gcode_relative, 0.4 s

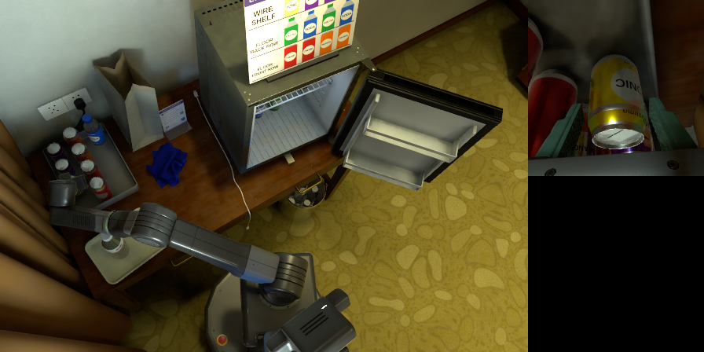R 443 709 828, 47 16 -87, -32 95 0, 65. Base. Camera -166 204 2343, 38 -10 -92, -6 -99 9

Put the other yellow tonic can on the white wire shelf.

G91 G1 X0.0 Y0.0 Z0.0 A0.0 B0.0 C0.0 S46.0
